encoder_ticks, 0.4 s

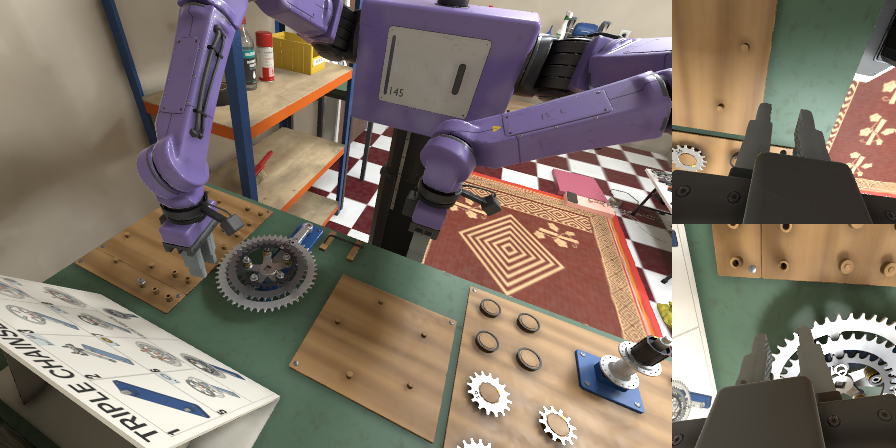R joints 119 11 11 79 -11 -50 102, 579 -267 86, 1 0 -100, -97 -25 -1, 27. L joints 113 35 54 125 -66 -71 13, 374 87 127, 0 -1 -100, -100 -1 0, 24. Torso joints 818. Base. Camera 840 99 546, -70 -28 -65, -43 90 8
3407,2175,2176,2949,1927,1479,3209,27,3336,2445,2665,3469,1296,1238,2201,24,818,0,0,2048

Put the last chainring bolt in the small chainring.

3318,2335,2307,2807,1784,1345,2575,27,3336,2445,2664,3469,1296,1237,2200,24,818,0,0,2048
